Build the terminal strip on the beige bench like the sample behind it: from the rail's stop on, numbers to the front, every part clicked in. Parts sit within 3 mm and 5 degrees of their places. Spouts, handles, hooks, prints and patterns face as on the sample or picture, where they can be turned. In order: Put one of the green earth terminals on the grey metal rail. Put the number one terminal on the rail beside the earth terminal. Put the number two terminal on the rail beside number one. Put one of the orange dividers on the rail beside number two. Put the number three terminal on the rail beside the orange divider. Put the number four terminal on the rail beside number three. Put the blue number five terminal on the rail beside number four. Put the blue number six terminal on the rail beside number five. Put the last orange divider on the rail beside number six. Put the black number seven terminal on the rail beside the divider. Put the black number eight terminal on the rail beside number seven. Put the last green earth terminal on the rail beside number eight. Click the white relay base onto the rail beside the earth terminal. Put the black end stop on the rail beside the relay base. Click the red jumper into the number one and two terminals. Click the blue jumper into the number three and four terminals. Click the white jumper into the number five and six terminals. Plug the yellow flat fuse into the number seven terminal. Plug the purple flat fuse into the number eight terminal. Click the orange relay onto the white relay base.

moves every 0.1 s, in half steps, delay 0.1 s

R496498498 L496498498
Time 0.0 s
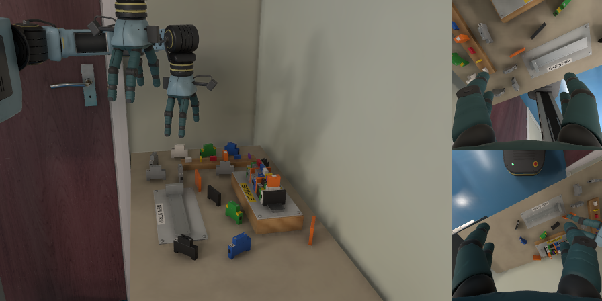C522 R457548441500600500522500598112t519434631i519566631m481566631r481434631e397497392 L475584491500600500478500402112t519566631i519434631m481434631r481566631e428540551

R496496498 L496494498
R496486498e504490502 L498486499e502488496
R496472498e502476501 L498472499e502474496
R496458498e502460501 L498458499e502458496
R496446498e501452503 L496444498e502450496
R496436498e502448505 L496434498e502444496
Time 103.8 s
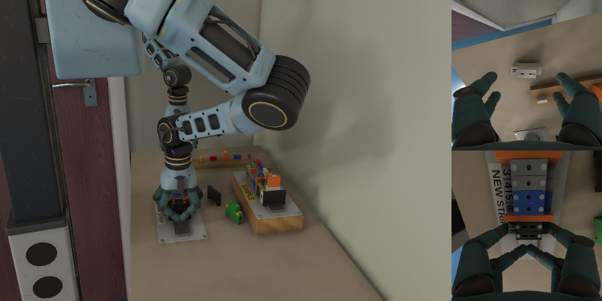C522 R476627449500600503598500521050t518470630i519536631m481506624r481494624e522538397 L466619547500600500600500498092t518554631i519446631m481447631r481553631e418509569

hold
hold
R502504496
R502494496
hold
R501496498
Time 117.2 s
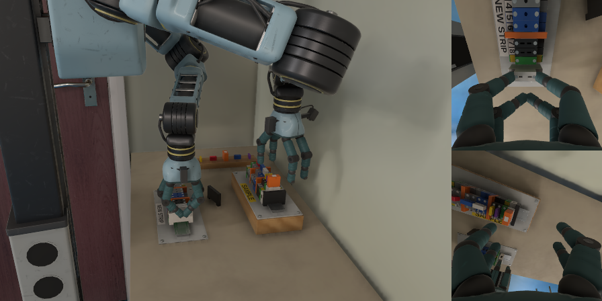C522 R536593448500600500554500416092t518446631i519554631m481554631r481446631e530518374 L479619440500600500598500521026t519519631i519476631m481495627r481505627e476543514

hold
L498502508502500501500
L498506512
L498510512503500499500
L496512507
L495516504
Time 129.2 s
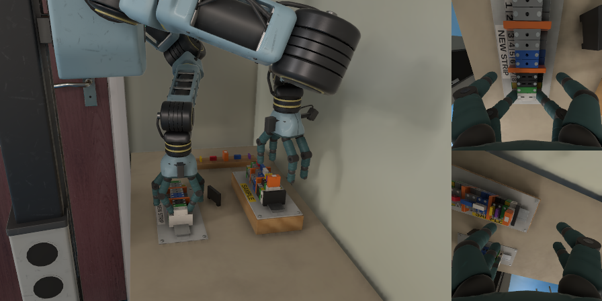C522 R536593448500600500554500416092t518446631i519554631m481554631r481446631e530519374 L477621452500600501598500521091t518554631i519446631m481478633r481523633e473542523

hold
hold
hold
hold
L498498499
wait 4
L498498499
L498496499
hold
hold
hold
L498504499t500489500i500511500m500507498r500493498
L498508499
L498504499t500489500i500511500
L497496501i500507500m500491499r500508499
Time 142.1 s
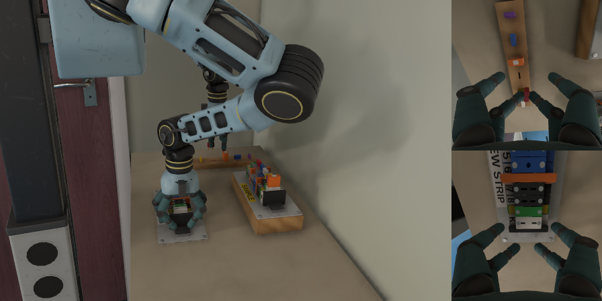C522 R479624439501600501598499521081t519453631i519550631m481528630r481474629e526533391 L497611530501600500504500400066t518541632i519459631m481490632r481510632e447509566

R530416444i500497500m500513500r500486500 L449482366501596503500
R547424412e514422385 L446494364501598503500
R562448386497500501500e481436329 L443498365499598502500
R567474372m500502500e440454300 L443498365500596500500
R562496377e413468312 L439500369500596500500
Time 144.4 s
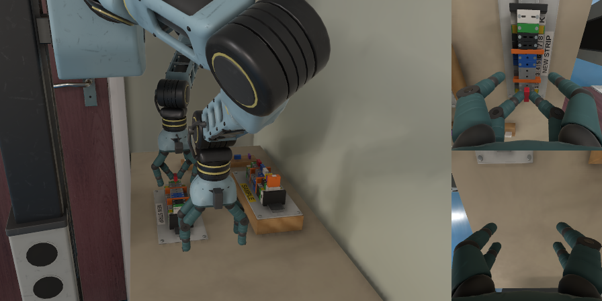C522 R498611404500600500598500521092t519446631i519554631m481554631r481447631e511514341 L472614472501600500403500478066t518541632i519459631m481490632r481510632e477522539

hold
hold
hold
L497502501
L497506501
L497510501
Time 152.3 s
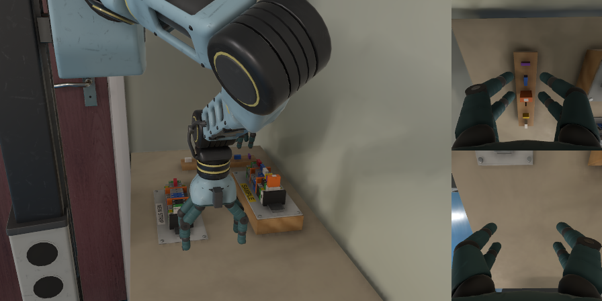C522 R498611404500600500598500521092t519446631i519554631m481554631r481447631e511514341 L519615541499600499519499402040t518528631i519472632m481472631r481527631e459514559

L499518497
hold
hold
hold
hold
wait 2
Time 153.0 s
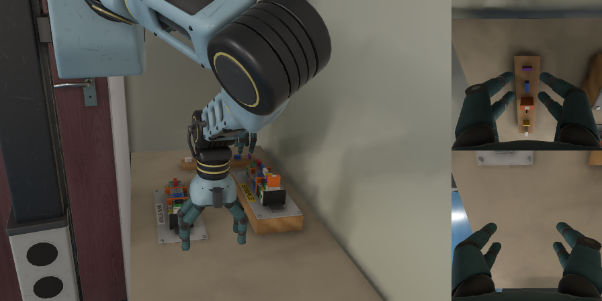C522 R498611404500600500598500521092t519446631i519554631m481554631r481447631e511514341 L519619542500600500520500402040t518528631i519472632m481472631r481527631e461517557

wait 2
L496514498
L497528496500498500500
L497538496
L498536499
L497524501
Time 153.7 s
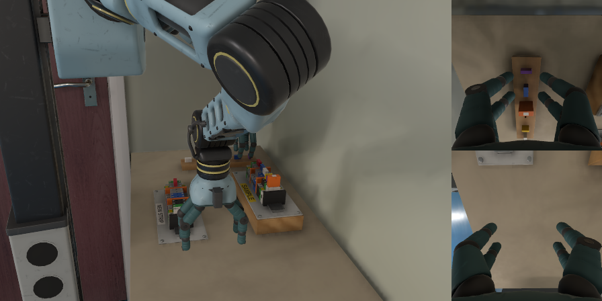C522 R498611404500600500598500521092t519446631i519554631m481554631r481447631e511514341 L519624541499600500521500402040t518528631i519472632m481472631r481527631e462520555

hold
L498502499501500498500
hold
hold
Lt500509500i500491500m500508500r500492500
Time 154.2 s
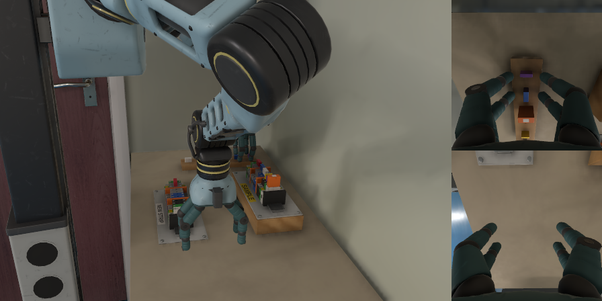C522 R498611404500600500598500521092t519446631i519554631m481554631r481447631e511514341 L519626541500600500521500402040t518528631i519472632m481472631r481527631e462521554

Lt500514500i500489500m500505502r500495502
Li500489500m500505502r500495502
Li500492499m500506501r500494501
Lm500508500r500492500
Lm500509499r500491499
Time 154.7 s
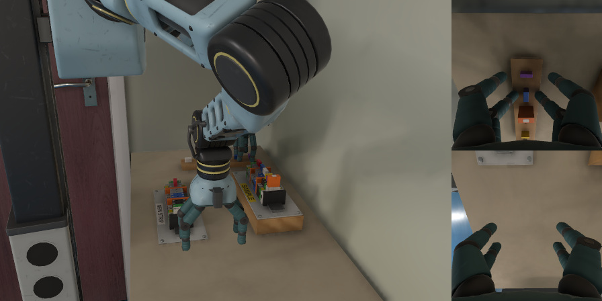C522 R498611404500600500598500521092t519446631i519554631m481554631r481447631e511514341 L519626541500600500521500402064t518541631i519460631m481479633r481520633e462521554

Li500499500m500509499r500491499
Lm500509499r500492499
Lr500494499
Lm500505499r500496499
Lm500507498r500493498
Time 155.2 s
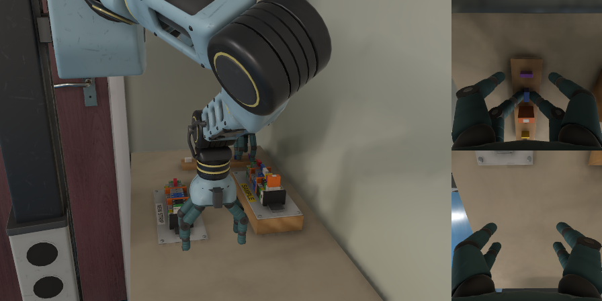C522 R498611404500600500598500521092t519446631i519554631m481554631r481447631e511514341 L519626541500600500521500402066t518541631i519459631m481489632r481511632e462521554

Lm500510496r500491497
Lm500512495r500489497
L498496499m500513495r500489496
L498480499r500488495
L496460498
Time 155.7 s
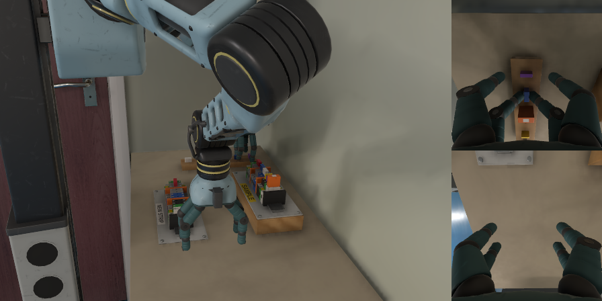C522 R498611404500600500598500521092t519446631i519554631m481554631r481447631e511514341 L519626541500600500521500402066t518541631i519459631m481490632r481510632e462521554

L491434488500506500500
L481416472500514500500
L463416434500536500500
L445426395499558502500
L428450364499580502500e504468505
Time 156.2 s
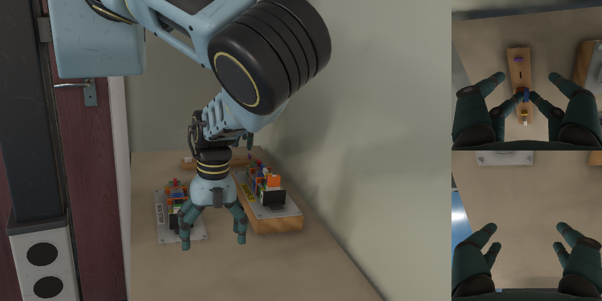C522 R498611404500600500598500521092t519446631i519554631m481554631r481447631e511514341 L516611535501600501508501400066t518541631i519459631m481490632r481510632e458513560

L418472349499590502500
L412490343501596503500
L407498343499598502500
L405500342499600502500
L404500346500600500500
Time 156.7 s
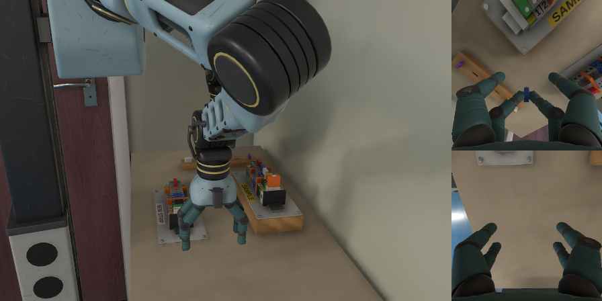C522 R498611404500600500598500521092t519446631i519554631m481554631r481447631e511514341 L498606503501600501444501417066t518541631i519459631m481490632r481510632e462510558

L401502347500598500500e582524419
L402504352500594500500
L414508369499574502500
L428514393499550502500
L454526430497526501500
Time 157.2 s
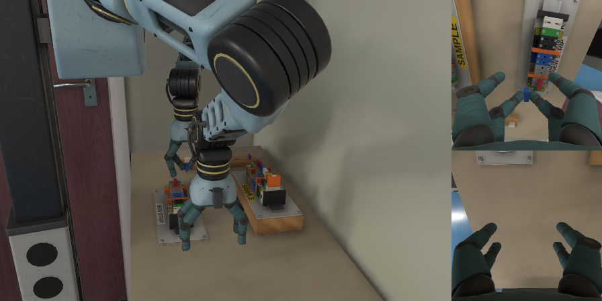C522 R498611404500600500598500521092t519446631i519554631m481554631r481447631e511515341 L478608471502600502404502471066t518541631i519459631m481490632r481510632e479516540

L473536462497512501500
L487532486
L495520497
L497510501
L497506501
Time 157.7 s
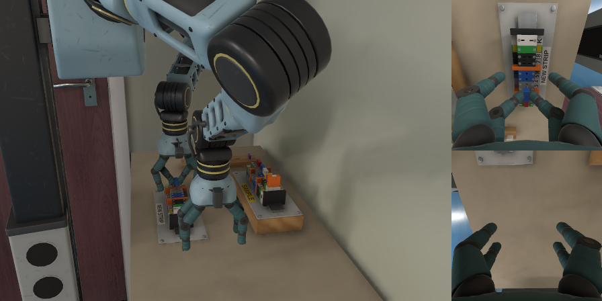C522 R498611404500600500598500521092t519446631i519554631m481554631r481447631e511515341 L474613464501600501402501479066t518541631i519459631m481490632r481510632e482523531

hold
hold
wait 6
L498502504
L498506504500502500500
L498510504
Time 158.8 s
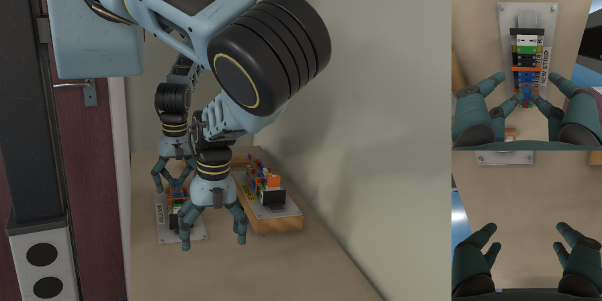C522 R498611404500600500598500521092t519446631i519554631m481554631r481447631e511514341 L474614464501600500402501479066t518541631i519459631m481490632r481510632e482523531

L499512502
L499514502
L499512502
L497508501
hold
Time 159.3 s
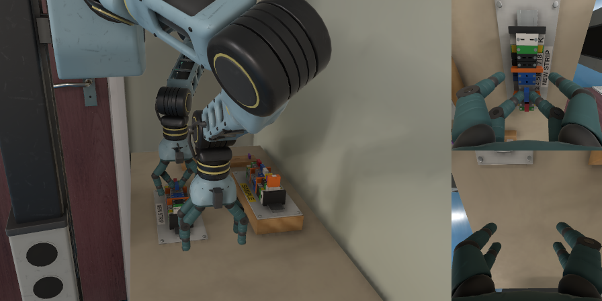C522 R498611404500600500598500521092t519446631i519554631m481554631r481447631e511514341 L474617464501600500402501479066t518541631i519459631m481490632r481510632e482525530

hold
L499500502
hold
Lt500494500i500506500m500503499r500498499
L499502502t500488500i500512500
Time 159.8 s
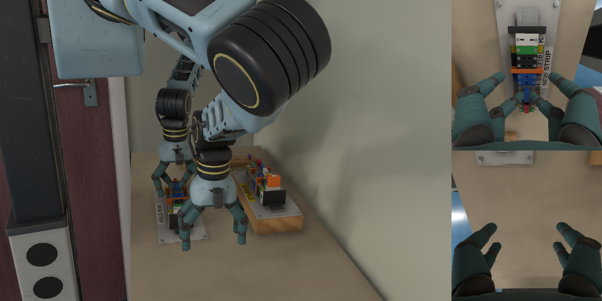C522 R498611404500600500598500521092t519446631i519554631m481554631r481447631e511514341 L474617464501600500402501479066t518541631i519459631m481490632r481510632e481525530

Lt500488500r500497499
L496500503m500479498r500521498
L496494503m500475497r500524497
L497484501r500523497
L497474501m500492499r500508499
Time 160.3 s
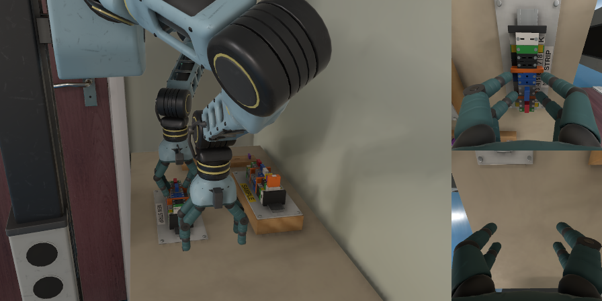C522 R498611404500600500598500521092t519446631i519554631m481554631r481447631e511514341 L474617464501600500402501479043t518529631i519470631m481477632r481523632e481525530

L498472499m500501500r500499500
L498478499499500502500m500504501r500496501
L498486499
hold
hold
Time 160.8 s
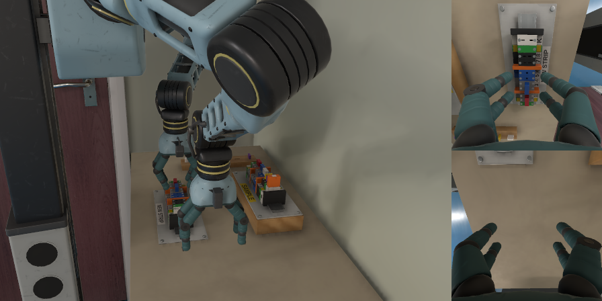C522 R498611404500600500598500521092t519446631i519554631m481554631r481447631e511514341 L474612464500600500402500479042t518529631i519470631m481471631r481530631e482522531

hold
Lt500508500i500491500m500508500r500492500
Lt500512500i500488500m500509500
Lm500511499r500489499
Lm500511498r500489498
Lm500511498r500489498
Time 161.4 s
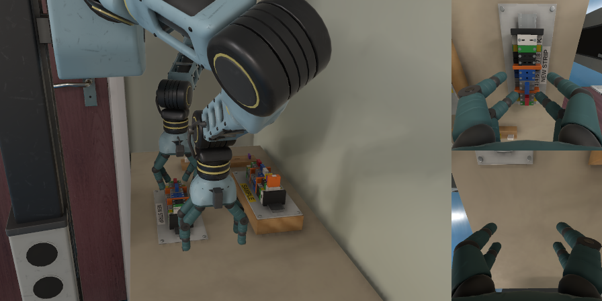C522 R498611404500600500598500521092t519446631i519554631m481554631r481447631e511514341 L474612464500600500402500479063t518540631i519460631m481480631r481521631e482522531

Lt500501500m500511498r500490498
Lm500510498r500490498
Lm500510497r500491498
Lm500510497r500491497
Lr500492497
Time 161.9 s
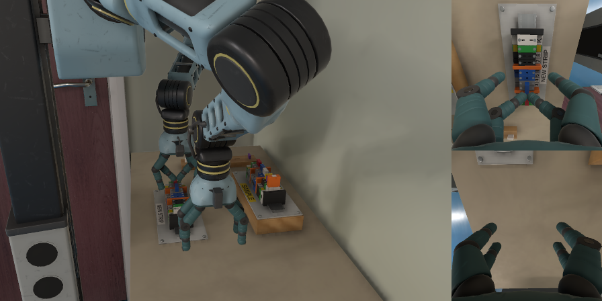C522 R498611404500600500598500521092t519446631i519554631m481554631r481447631e511514341 L474612464500600500402500479066t518541631i519459631m481494628r481507628e482522531

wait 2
L497510501
L497518501
L497526501
L497526501
L497524501
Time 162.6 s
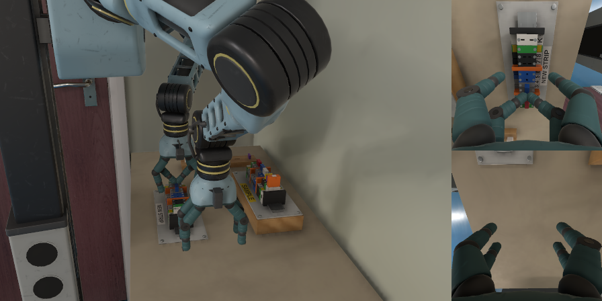C522 R498611404500600500598500521092t519446631i519554631m481554631r481447631e511514341 L474615464500600500402500479066t518541631i519459631m481495628r481507628e482524531

L496522503m500507497r500492497
Lm500511495r500490496
Lm500510495r500491497
Lm500510496
Lm500509497
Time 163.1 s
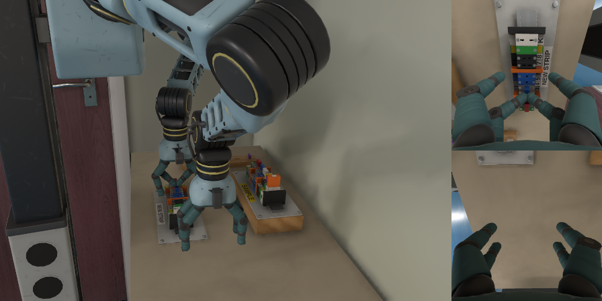C522 R498611404500600500598500521092t519446631i519554631m481554631r481447631e511514341 L474617464500600501402500480066t518541631i519459631m481494627r481506627e482524530

L498518504m500508497r500492498
Lm500508498r500493499
L498520504
L498522504
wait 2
L498506504
L498490504
L498482504
L499478502r500491496
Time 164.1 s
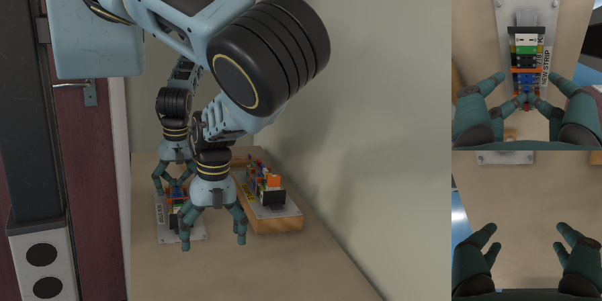C522 R498611404500600500598500521092t519446631i519554631m481554631r481447631e511515341 L474616464500600501402500480066t518541631i519459631m481494628r481506628e482524530

Lm500507497r500493496
Lm500506497r500493497
L497496501r500494497
hold
hold
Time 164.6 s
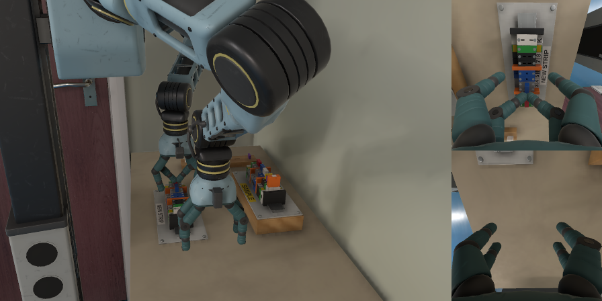C522 R498611404500600500598500521092t519446631i519554631m481554631r481447631e511514341 L474613464500600500402500479066t518541631i519459631m481494628r481506629e482523531

L500490513500496500500t500494500i500506500m500488502r500512502
L500482530500488500500t500488500i500512500m500478503r500522503
L502478556500474500500i500512500
L505482580500458500500t500500499i500502500m500488501r500512501
L509488605500436500500t500496500i500505500m500493500r500506500
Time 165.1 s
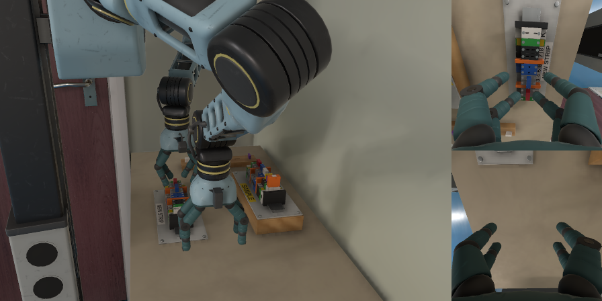C522 R498611404500600500598500521092t519446631i519554631m481554631r481447631e511514341 L474611468500600500404500473048t518532631i519467631m481479631r481521631e480520536

L512494625500416500500m500497500r500503500
L514496635500402500500
L511498640500396500500e364490597
L509500643503396499500
L506502644502396501500
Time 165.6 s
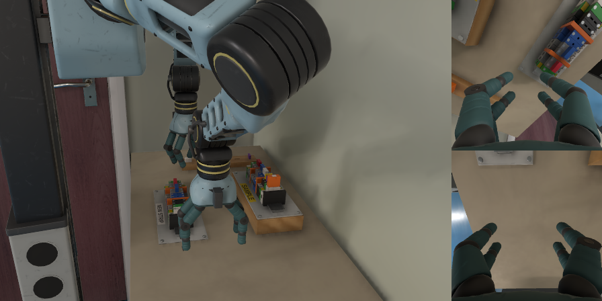C522 R498611404500600500598500521092t519446631i519554631m481554631r481447631e511514341 L478609494500600499437499423040t518528631i519471631m481472631r481527631e460515558

L505506646503398499500
L506512642503400499500
L501526625503420499500
L500538602500442500500
L499546565500470500500
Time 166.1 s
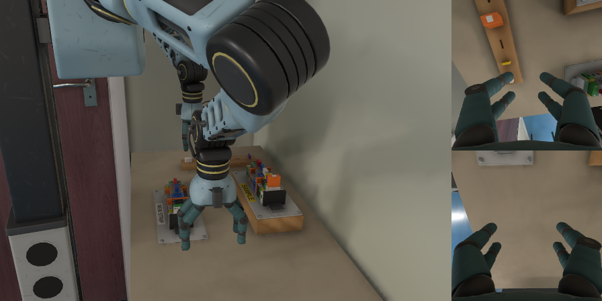C522 R498611404500600500598500521092t519446631i519554631m481554631r481447631e511514341 L479611525500600500507500400040t518528631i519472631m481472631r481528631e434511568

L500546534
L499532511
L499514502503500499500
L499502497
hold
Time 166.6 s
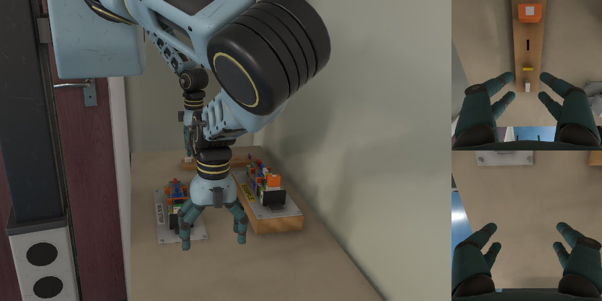C522 R498611404500600500598500521092t519446631i519554631m481554631r481447631e511514341 L479619534500600499520500402040t518528631i519472631m481472631r481528631e433513568

hold
L498500499
hold
hold
L499500497
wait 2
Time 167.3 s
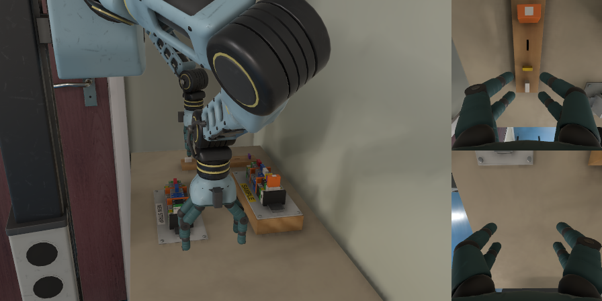C522 R498611404500600500598500521092t519446631i519554631m481554631r481447631e511515341 L479619534500600500520500402040t518528631i519472631m481472631r481528631e433513568

hold
L498514499500498500500
L499528497e521508495
L499536497
L498534499
L498522499
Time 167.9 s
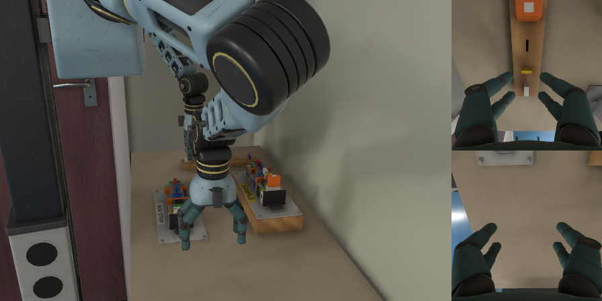C522 R498611404500600500598500521092t519446631i519554631m481554631r481447631e511514341 L480622533500600500521500402040t518528631i519472631m481472631r481528631e436515567

hold
hold
hold
Lt500509500i500491500m500508500r500492500
Lt500514500i500488500m500505502r500495502
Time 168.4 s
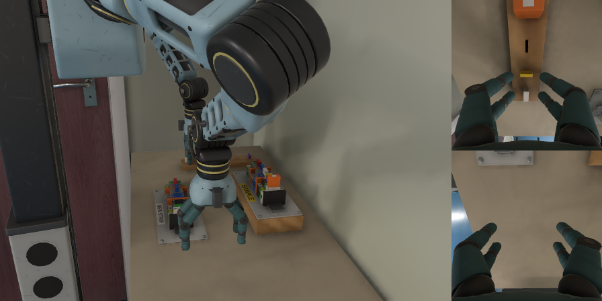C522 R498611404500600500598500521092t519446631i519554631m481554631r481447631e511514341 L480626533500600500521500402040t518528631i519472631m481472631r481528631e438516567

Lm500505502r500495502
Li500492500m500506501r500494501
Lm500508500r500492500
L498500499m500509499r500491499
Lm500509499r500491499
